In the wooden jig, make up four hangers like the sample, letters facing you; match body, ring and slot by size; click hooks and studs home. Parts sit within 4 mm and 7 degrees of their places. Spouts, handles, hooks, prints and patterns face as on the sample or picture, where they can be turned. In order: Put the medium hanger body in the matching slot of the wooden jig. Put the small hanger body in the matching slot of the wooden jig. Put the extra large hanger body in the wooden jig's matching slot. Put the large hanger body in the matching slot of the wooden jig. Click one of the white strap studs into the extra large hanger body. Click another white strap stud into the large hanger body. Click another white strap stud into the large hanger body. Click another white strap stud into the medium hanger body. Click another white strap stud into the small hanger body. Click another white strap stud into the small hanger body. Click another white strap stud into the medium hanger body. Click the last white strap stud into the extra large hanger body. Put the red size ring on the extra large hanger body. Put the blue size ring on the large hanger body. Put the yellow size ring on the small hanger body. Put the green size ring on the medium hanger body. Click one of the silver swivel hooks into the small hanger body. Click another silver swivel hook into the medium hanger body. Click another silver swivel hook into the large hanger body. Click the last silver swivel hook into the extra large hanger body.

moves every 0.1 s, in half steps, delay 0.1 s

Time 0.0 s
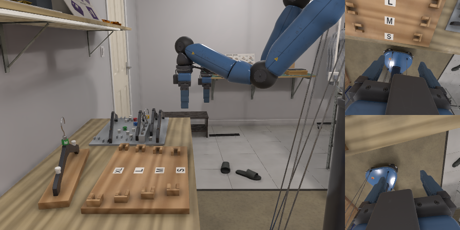C515 R543585642500600500508500600094e606545596 L509567534500600500508500600094e575532496

hold
B502497503
B506491509
B513482518
B519473527
B525465534
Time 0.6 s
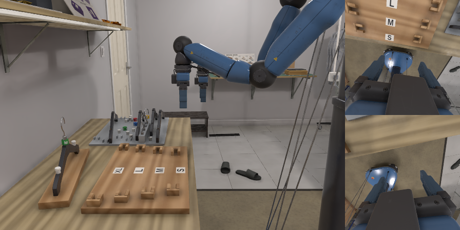C515 R536584643499600500504500600094e601545598 L506566533500600500504500600094e573532498

L492504508 B529460539
B532457543
B533456545
B533456545
B531458543
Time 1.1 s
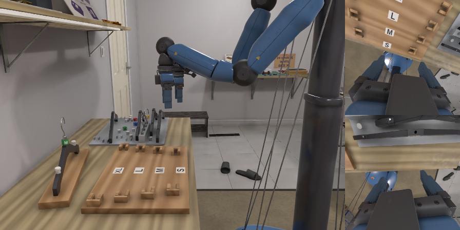C515 R501585648500600500488500599094e575545613 L489567535500600500488500599094e562532510

B528462539
R502498498 B523468533
B518474526
B512482518
B506491509
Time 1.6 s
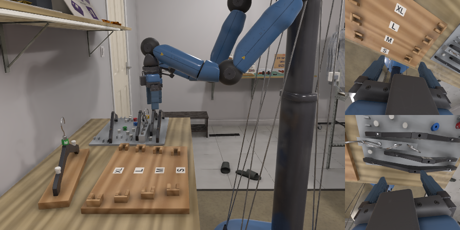C515 R473585647500600500475500597094e549545623 L475567534500600500475500597094e551532519

hold
hold
hold
hold
hold
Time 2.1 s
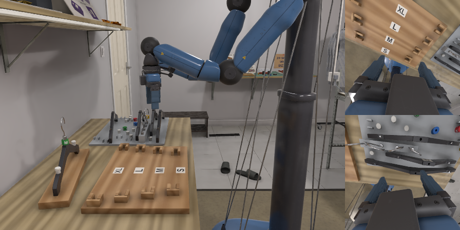C515 R472584646500600500474500597094e546545623 L476566533500600500474500597094e550532519

L498502502 B500500500
R489502504500494500500 L504498493499498504500
R484500507500486500500 L513494480498494510500
R483496511500480500500 L525492465497488514500
R484496515500474500500 L534490452496484518500
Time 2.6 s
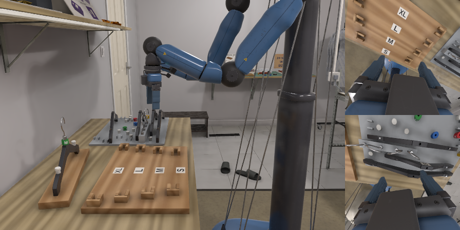C515 R469585648500600500468500595094e544544624 L477566530495600499471500596094e553534519

R483496519500470500500 L540488443495482521500
R481498520500466500500 L541486436494478525500
R479496522500464500500 L550484425491474521500
R479496522500466500500 L558482417489472514500
R479496522500466500500 L561482413489470512500
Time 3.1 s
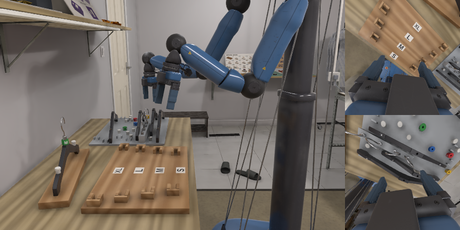C515 R464584653500600500440501580094e539541627 L489562512477597490452498588094e570544513

R479496522500464500460 L563482412489470512500
R479496522500464500460 L563482412490470510500
R481498522500466500460 L563482412490472510500
R479498522502466502460 L563482412488472509500
R479498522502464502460 L563482412488472509500
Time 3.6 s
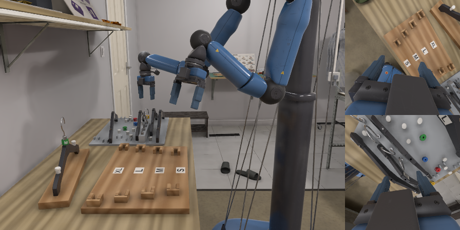C515 R458584659501600500417501556067e532537631 L507557488471592474430498572094e587549509

R481500522500464500471 L563482412490472508500
R479502522500466500500 L565482412492472506500
R479506520500466500500 L565482412492472506500
R479510522500464500500 L563482412492474506500
R481518522500466500500 L565482412495474505500
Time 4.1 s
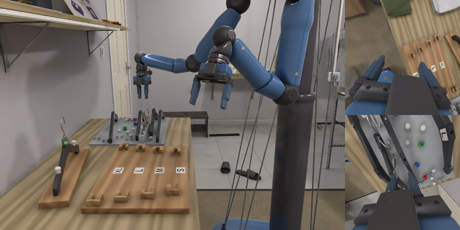C515 R452585665501600500403501524031e526532635 L525552464473587459414497551094e599551508

R481526520500468500500 L565482414497474505500
R484538515502474500500 L565484414496474507500
R490546510502482502500 L565484414496476509500
R495542505 L565482412498476510500
R500530502500498500500 L563482412497476512500
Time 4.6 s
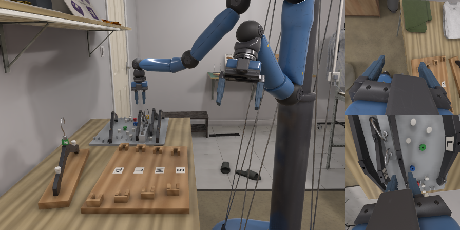C515 R448595670500600500400500501031e521527638 L543547441477584451405491530094e602551508

R500516500 L563482414496476516500
L560482415496478518500
L552482424494482515500
L545486437495484513500
L533490454495488511500
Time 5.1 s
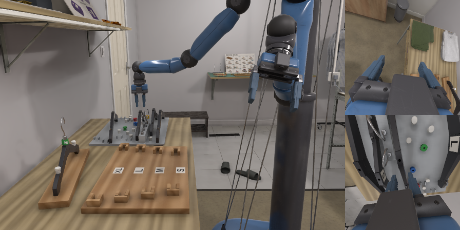C515 R448598670500600500400500500031e520526638 L559542419475579444403477511094e601551503

L521492470496492507500
L509496486
L503498497
hold
hold
R500512498
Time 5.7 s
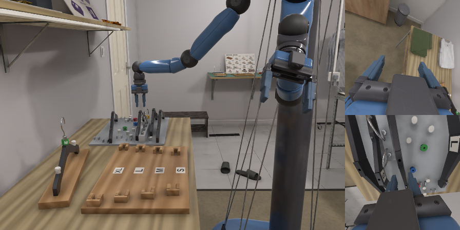C515 R448598670501600500400501500031e520526638 L563541413474577441404473507094e601550501

R501524496500498502500
R501532496
R500534498
R500528500 L500500500
R502524500
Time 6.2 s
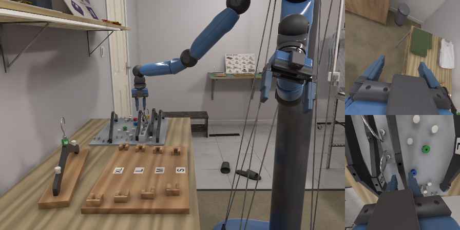C515 R448604669500600500400500499031e519525639 L563541413474577441404473507094e601550501

R500520500
R500516500
R500508500
hold
hold
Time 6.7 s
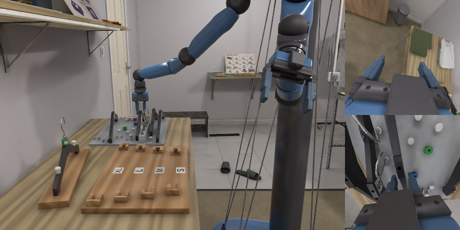C515 R448610669500600500400500499031e517523639 L563541413475577441404473507094e601550501

R500500500500500500469
hold
hold
hold
hold
hold
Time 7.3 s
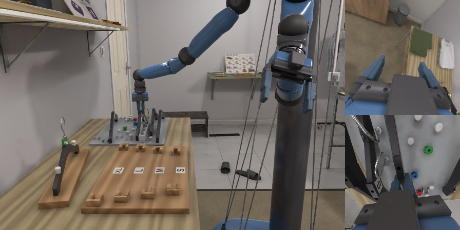C515 R448610669500600500400500500014e517523640 L563541413475577441404473507094e601550501

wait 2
R500482500
R500464500
R502450500
R502438500
R500420500
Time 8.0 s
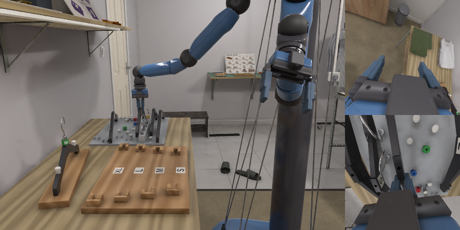C515 R448603669500600500400500499014e520526638 L563541413475577441404473507094e601550501

R500408498
R501408494500500500500
R503416488500500502500
R505432468
R508448446502500502500
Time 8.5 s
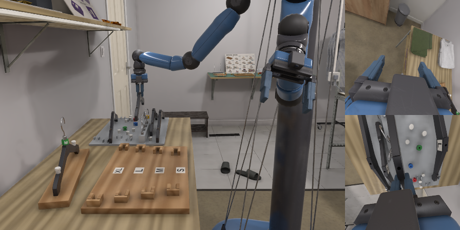C515 R448580668499600500400499499014e522529637 L563541413475577441404473507094e601550501

R514464423503500505500
R518474406500502508500
R519484400500502508500
R519490398499500506500
R519496398497500503500
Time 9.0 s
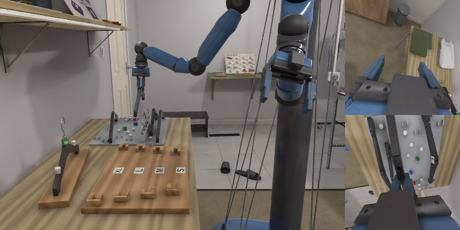C515 R452570643492600502400492500014e532538624 L563541413475577441404473507094e601550501

R517502397497500503500
R517506397
R519506398498500502500
R522508396496500501500
R522508396496502499500
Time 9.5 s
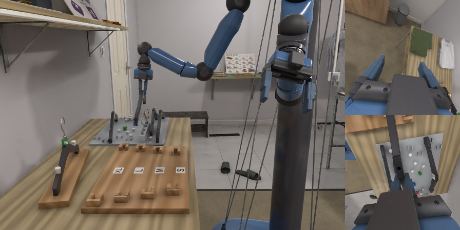C515 R458571615490599501401490501014e539542613 L563541413475577441404473507094e601550501

R521510398497500497500
R519512400497500497500
R521514398497500497500
R521514398497500495500
R521514398497500495500
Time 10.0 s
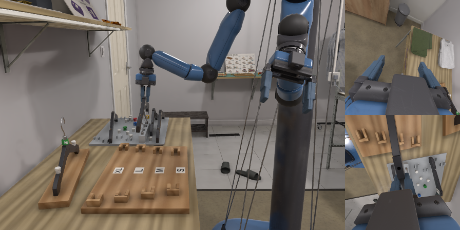C515 R463574589492600499400492502014e541543606 L563541413475577441404473507094e601550501

R521514400499500496500
R521516400499500494500
R521516400499502494500
R521518400501502494500
R521520400501500496500
